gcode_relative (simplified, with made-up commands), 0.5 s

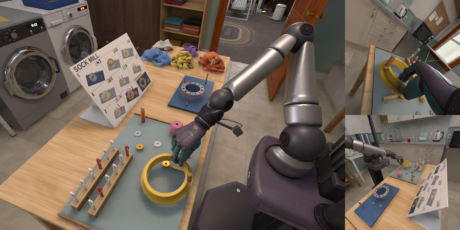R 380 165 93, 11 23 -97, 40 88 26, 5, tips 15 35 123, 24 55 126, 7 55 125, -10 40 61, -21 39 55. Base. Camera 286 516 624, 28 -69 -67, -90 -43 7

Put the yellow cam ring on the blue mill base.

G91 G1 X28.0 Y-138.7 Z32.7 A1.4 B-0.2 C-0.8 S0.0
M100 (ring) 0.1 1.2 -2.7
M100 (little) -0.6 1.4 -2.0
